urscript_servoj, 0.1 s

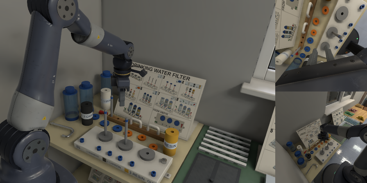R joints 5 28 88 0 64 45, 493 -36 207, 0 0 -100, -76 -65 1, 28. Torso joints 465. Base. Camera -217 -490 686, 79 42 -45, 50 -87 6
servoj([0.0805, 0.4923, 1.5331, -0.0047, 1.1188, 0.7900])
rq_move(190)
set_torso([0.465])
set_base([0.000, 0.000, 0.0000])

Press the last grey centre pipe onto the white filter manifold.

servoj([-0.0208, 0.5838, 1.3898, -0.0004, 1.1684, 0.8892])
set_base([0.000, 0.000, -0.0003])
